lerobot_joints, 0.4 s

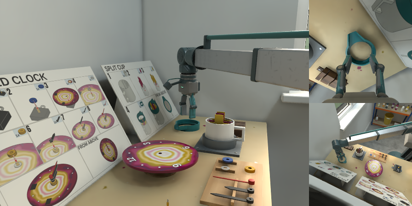R joints -43 92 298 275 0 -92 -97, 806 703 61, 0 0 -100, 65 76 0, 50. Torso joints 616. Camera -163 440 312, 90 38 -20, 39 -92 -1
{"j1.pos": -43.0, "j2.pos": 91.9, "j3.pos": 297.9, "j4.pos": 274.5, "j5.pos": -0.2, "j6.pos": -91.8, "j7.pos": -96.5, "grip.pos": 52, "t1.pos": 615.5}

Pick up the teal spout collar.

{"j1.pos": -43.0, "j2.pos": 91.4, "j3.pos": 298.0, "j4.pos": 275.3, "j5.pos": -0.2, "j6.pos": -91.4, "j7.pos": -106.6, "grip.pos": 52, "t1.pos": 615.5}
